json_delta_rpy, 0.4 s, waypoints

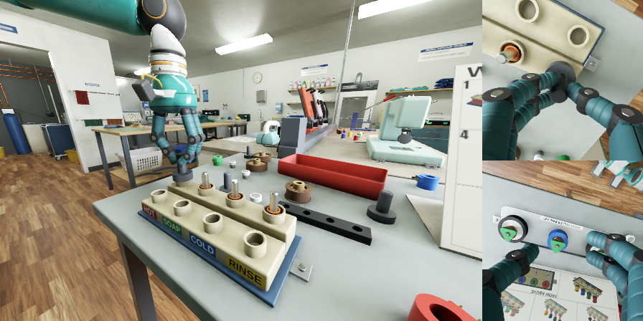R 360 -292 242, 1 0 -100, -52 86 0, 49, tips 0 -34 146, 12 33 147, -12 33 147. L 296 384 102, 0 0 -100, -58 82 -1, 7, tips 0 12 145, 12 -12 146, -12 -13 146. Base. Camera 172 68 186, 66 70 -28, 73 -68 0

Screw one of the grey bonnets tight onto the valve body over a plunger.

{"right": {"position": {"x": 0.3, "y": 0.3, "z": 0.2}, "grip": 0.40, "thumb": {"thumb_x": 0.0, "thumb_y": -1.1, "thumb_z": -0.1}, "index": {"index_x": 0.0, "index_y": 0.4, "index_z": 0.0}, "middle": {"middle_x": 0.0, "middle_y": 0.4, "middle_z": 0.1}}, "left": {"position": {"x": 2.3, "y": 2.3, "z": -1.0}, "rotation": {"roll": 0.5, "pitch": -0.2, "yaw": -45.4}, "grip": 0.00, "thumb": {"thumb_x": 0.0, "thumb_y": -12.0, "thumb_z": -5.0}, "index": {"index_x": 0.0, "index_y": 8.2, "index_z": -3.1}, "middle": {"middle_x": 0.0, "middle_y": 10.8, "middle_z": -4.0}}, "base": {"forward": 0.1, "left": -0.2, "turn_left": 0.0}}
